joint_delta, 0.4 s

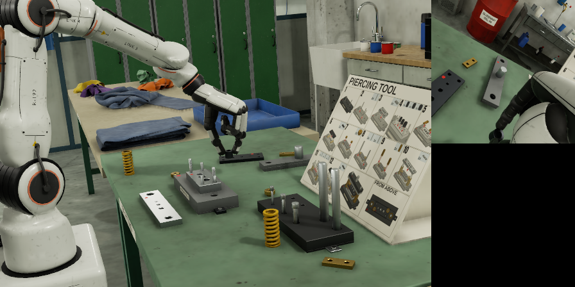R joints -31 4 113 -53 50 58, 582 218 79, 1 1 -100, 96 -27 1, 7, tips 21 44 177, 23 82 179, 9 62 92, -14 59 81, -31 59 74. Torso joints 397. Base. Camera 128 -1206 469, 27 93 -24, 95 -30 -9

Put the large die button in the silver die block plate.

R552349599549519390493t501512497i502489497m500501497r499502498l500500499 B500500500
